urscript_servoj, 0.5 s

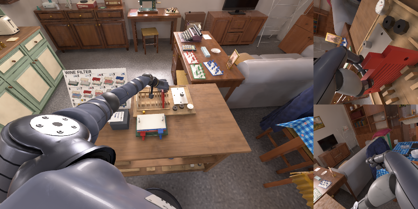R joints -10 46 64 126 82 -75 52, 407 -452 565, 61 63 -48, 78 -59 22, 96, tips 15 -12 123, 21 106 124, 4 106 125, -13 107 122, -28 104 102. L joints 43 34 -37 44 77 -37 -80, 693 392 113, 35 28 -89, -62 78 0, 6, tips 16 -37 124, 24 -58 125, 10 -57 125, -10 -40 60, -21 -40 54. Torso joints 897. Base. Head 35 51. Camera 113 43 783, 52 36 -77, 57 -82 0
servoj([-0.1759, 0.8079, 1.1156, 2.1949, 1.4377, -1.3031, 0.9063]) # right
rq_move(0) # right
set_thumb([0.015, -0.012, 0.123]) # right
set_index([0.021, 0.106, 0.124]) # right
set_middle([0.004, 0.106, 0.125]) # right
set_ring([-0.013, 0.107, 0.122]) # right
set_little([-0.028, 0.104, 0.102]) # right
servoj([0.7434, 0.5851, -0.6478, 0.7638, 1.3388, -0.6510, -1.3941]) # left
rq_move(240) # left
set_thumb([0.016, -0.037, 0.124]) # left
set_index([0.024, -0.058, 0.125]) # left
set_middle([0.010, -0.057, 0.125]) # left
set_ring([-0.010, -0.040, 0.060]) # left
set_little([-0.021, -0.040, 0.054]) # left
set_torso([0.897])
set_base([0.000, 0.000, 0.0000])
set_head([0.6047, 0.8866])

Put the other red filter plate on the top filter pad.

servoj([-0.1762, 0.8071, 1.1168, 2.1946, 1.4386, -1.3037, 0.9052]) # right
servoj([0.7544, 0.6914, -0.6661, 0.9879, 1.2398, -0.7446, -1.1668]) # left
rq_move(255) # left
set_thumb([0.020, -0.071, 0.106]) # left
set_index([0.021, -0.041, 0.117]) # left
set_middle([0.005, -0.041, 0.116]) # left
set_ring([-0.010, -0.042, 0.057]) # left
set_little([-0.021, -0.042, 0.051]) # left
set_base([0.000, 0.000, 0.0002])
